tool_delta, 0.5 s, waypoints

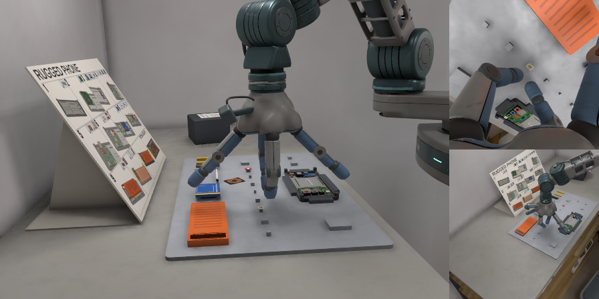R 65 234 674, 0 100 0, -4 0 100, 10, tips 0 -15 158, 124 0 138, 0 15 157, -125 0 138. Camera 286, -1 24 97, 100 4 0

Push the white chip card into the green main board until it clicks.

R513501519500500499501t500500500i500500500m500500500r500500500
